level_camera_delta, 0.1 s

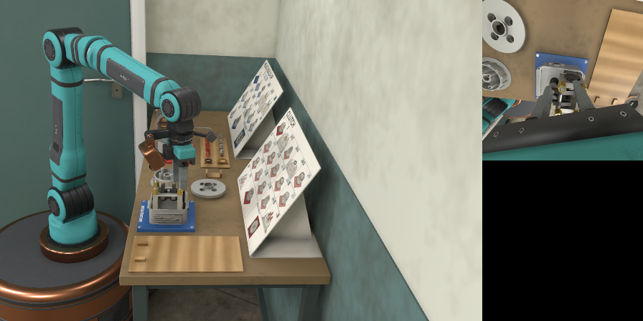R -127 660 1208, 0 100 -1, 43 -1 -90, 40. Camera 776, 3 44 90, 100 -7 0

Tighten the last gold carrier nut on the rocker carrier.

R500489501501500500501
